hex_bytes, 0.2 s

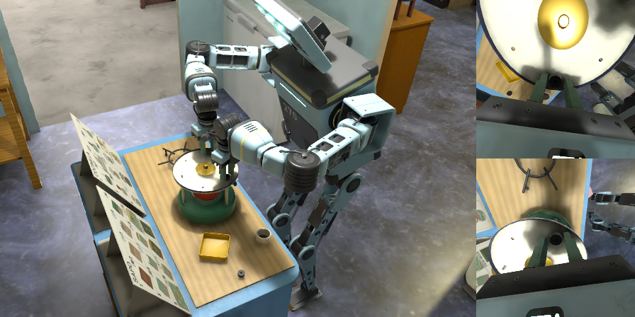R -89 1037 1294, 0 100 0, 81 0 59, 33. L -16 1038 1153, -1 100 0, 63 0 77, 32. Base. Camera 1247, 1 64 77, 100 -2 0

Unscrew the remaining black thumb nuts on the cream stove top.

80180182C7FE801825B33803802829800800800B47800800800
